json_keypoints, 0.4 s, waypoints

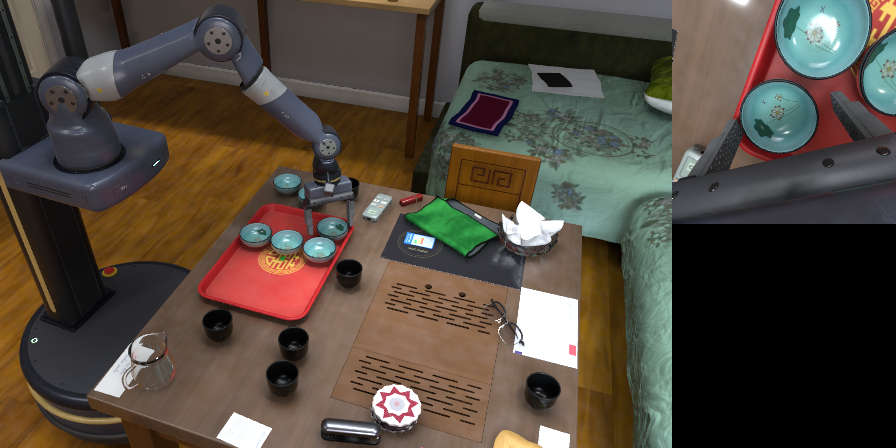R 600 199 42, 11 -12 -99, -73 -69 0, 98. Base. Camera 1055 -883 930, -30 74 -60, 92 38 1
{"arm": {"points": [586.1, 213.6, 160.8, 642.4, 239.3, 42.2, 556.8, 158.1, 42.7]}, "base": [0.0, 0.0, 0.000]}

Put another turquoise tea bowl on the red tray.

{"arm": {"points": [546.6, 260.5, 204.7, 593.7, 296.1, 84.8, 514.7, 208.5, 85.8]}, "base": [0.0, -0.2, 0.000]}
